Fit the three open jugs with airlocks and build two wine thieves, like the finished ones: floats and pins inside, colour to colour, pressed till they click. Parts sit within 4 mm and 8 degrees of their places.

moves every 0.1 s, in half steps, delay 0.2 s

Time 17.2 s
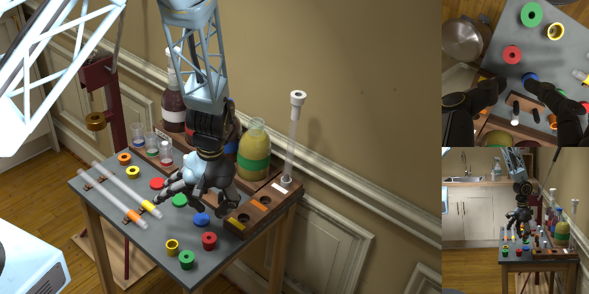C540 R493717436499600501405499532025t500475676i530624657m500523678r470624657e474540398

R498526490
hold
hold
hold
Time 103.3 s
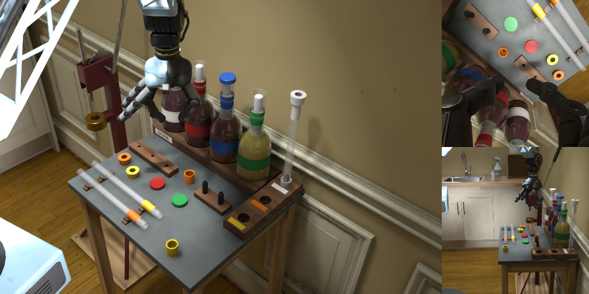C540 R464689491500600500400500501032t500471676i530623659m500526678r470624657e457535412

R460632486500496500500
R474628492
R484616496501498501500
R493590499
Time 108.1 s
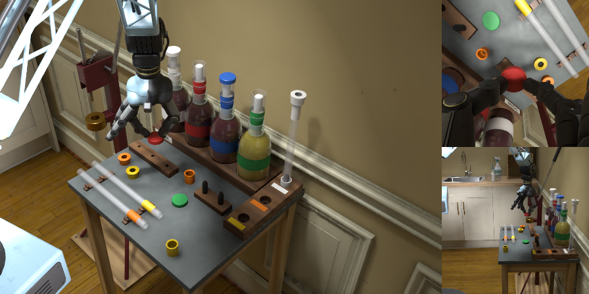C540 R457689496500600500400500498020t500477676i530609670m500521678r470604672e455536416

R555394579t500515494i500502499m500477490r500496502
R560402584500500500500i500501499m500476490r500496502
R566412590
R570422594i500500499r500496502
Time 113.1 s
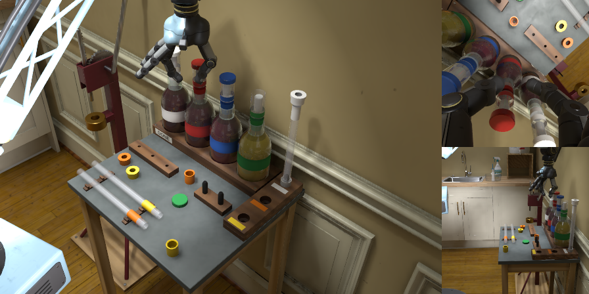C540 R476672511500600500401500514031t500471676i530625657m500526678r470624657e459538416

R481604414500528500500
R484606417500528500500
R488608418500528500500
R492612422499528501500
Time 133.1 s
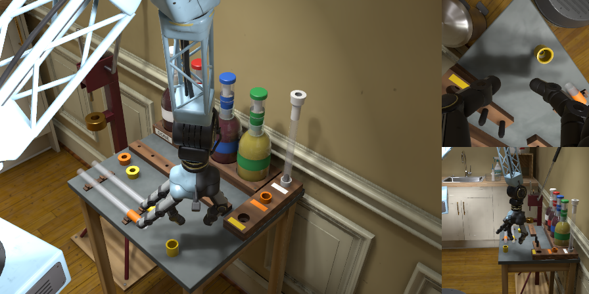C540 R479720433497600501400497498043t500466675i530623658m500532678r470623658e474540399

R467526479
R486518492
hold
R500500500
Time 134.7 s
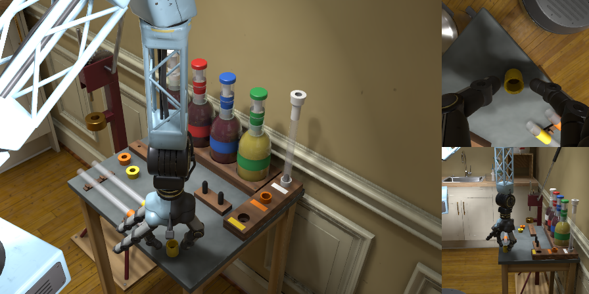C540 R470732428496600500400496498043t500466675i530623659m500532678r470624658e470547416

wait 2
Ri500502498m500497500
Rt500504501m500494500
Rt500508501m500494500
Rt500510500m500494499
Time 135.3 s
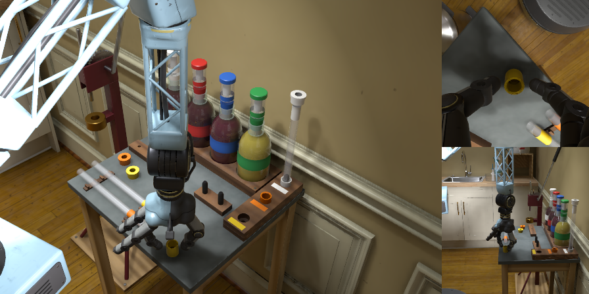C540 R470732428496600500400496498039t500467676i530622659m500529678r470624658e470547416

Rt500505500m500494500
Rt500501500m500498500
Rt500505498i500501499m500491497r500499501
R501498501t500511496i500497502m500483494r500495504
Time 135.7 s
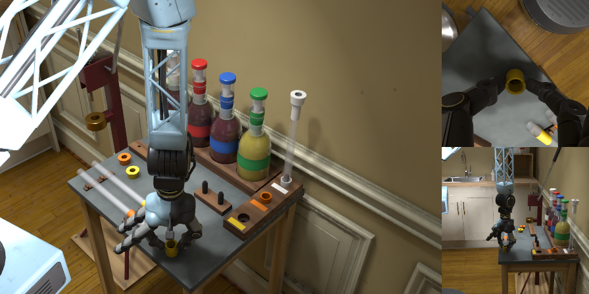C540 R470732428496600500400496498027t500473676i530622659m500524679r470624658e469547416

R507484504t500515495i500493505m500479492r500491507
R518466510i500492506r500492506
R545458522t500515495i500495503m500479492r500492506e522474438
R573458535t500514495i500498501r500492505
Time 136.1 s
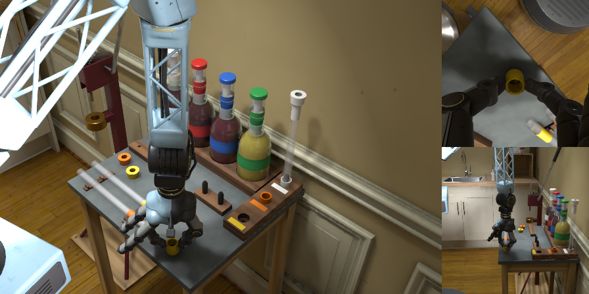C540 R472728429496600500400496498024t500475675i530611668m500522678r470616664e470544411

R592464548r500492505
R605466553i500503498r500492505
R612472557r500492505
R614478558r500492505
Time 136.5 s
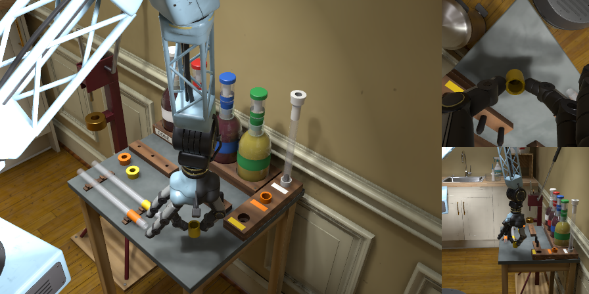C540 R489720438496600500400496498024t500475675i530604673m500522678r470606670e479544397

R602490553
R587500543
R558514529
R530524515
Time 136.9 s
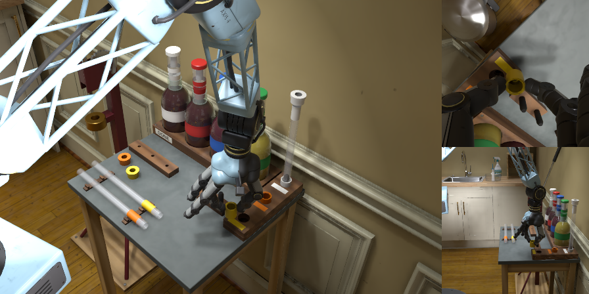C540 R511718448495600499400495498024t500475675i530605672m500522678r470599675e489551391

R510520507
hold
hold
R499500499
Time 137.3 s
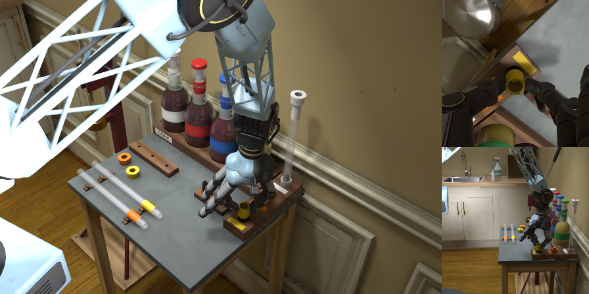C540 R515721451496600500400496498024t500475675i530605672m500522678r470599675e492555393

hold
R500504500
R500508500
R500512500
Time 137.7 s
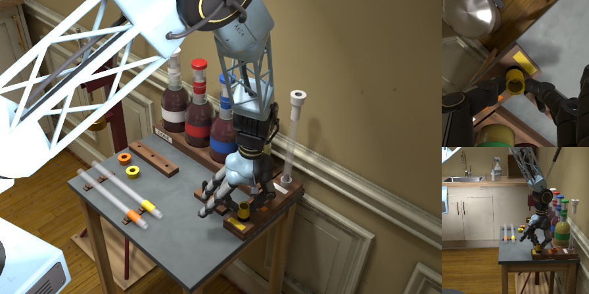C540 R515721451496600500400496498024t500475675i530605672m500522678r470599675e492555393

R501512499
R500512497
R499512499
R500512500
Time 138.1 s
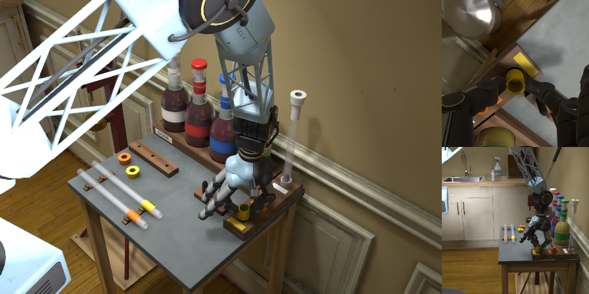C540 R515724450496600500400496498024t500475675i530605672m500522678r470599675e493557394

R500512500
R500512500
R500510500
R500510500
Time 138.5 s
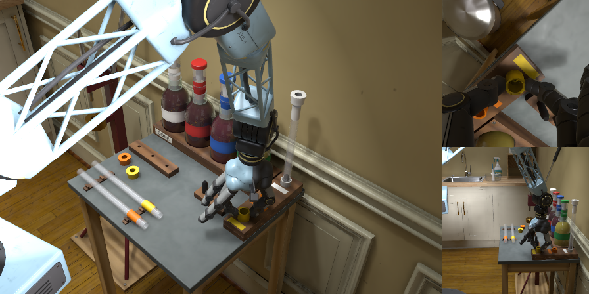C540 R515727450496600500400496498024t500475675i530605672m500522678r470599675e493559395

hold
hold
hold
hold
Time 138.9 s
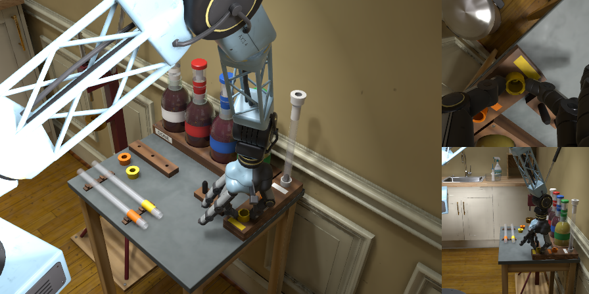C540 R515728450496600500400496498023t500475675i530605672m500522678r470599675e494559395

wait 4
R500498500t500509497i500502499m500486495
Rt500502499i500501500m500497499
R500498500t500499500m500501500
hold
Rt500499500
R500496500t500499500m500500499
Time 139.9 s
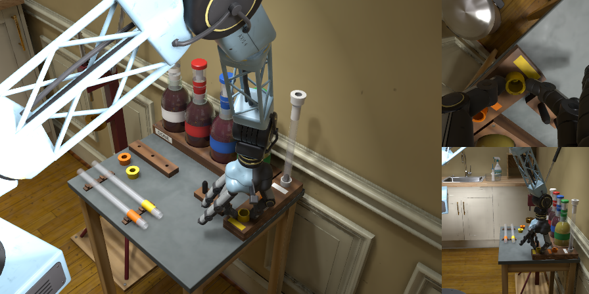C540 R515728450496600500400496498027t500474675i530605672m500524678r470599675e494559395

R500480500t500496500i500502499m500503500r500502499
R497462503t500492500i500509494m500508500r500512493
R487450513i500512492r500518488
R472448526t500496500i500508494m500504500r500518487
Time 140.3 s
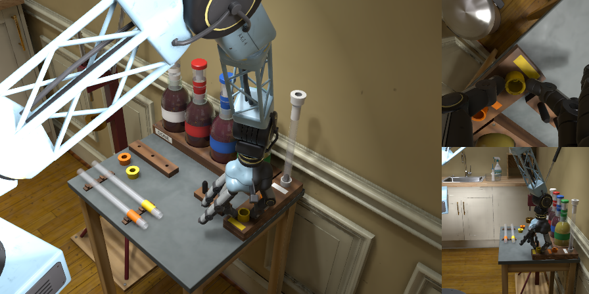C540 R515725450496600500400496498031t500471676i530606672m500526678r470600675e492556394

R450458551i500506495r500513490
R433474569499502499500i500505496r500509493
R438500566i500506495
R455522549500500500500r500503497
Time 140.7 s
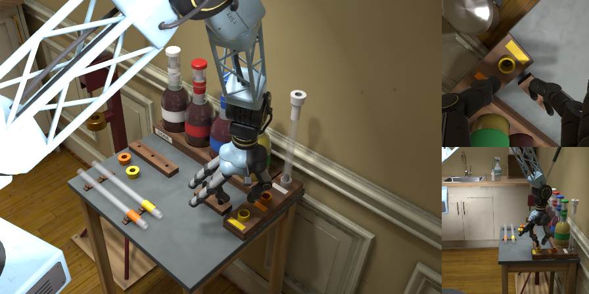C540 R508716458496600500400496498042t500466676i530613666m500532678r470620661e485551398

R478540523i500505496r500501499
R493548507i500505496
R500546500i500505496
R500538500i500505496
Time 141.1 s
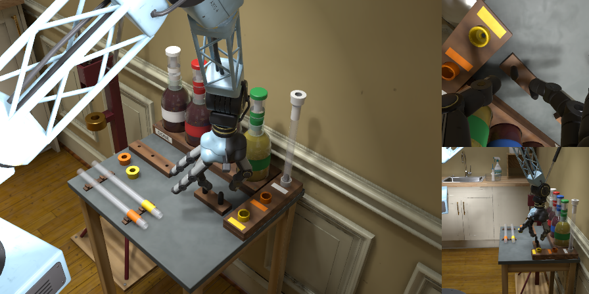C540 R500721466497600500400497498042t500466676i530617664m500532678r470624657e484555407

R500522500i500505496
Ri500505496
hold
hold
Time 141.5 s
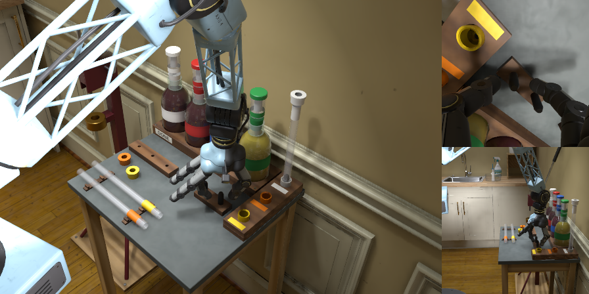C540 R500727466496600500400496498042t500466676i530622659m500532678r470624657e486559409

hold
Ri500502498
hold
R501498499
Ri500503497
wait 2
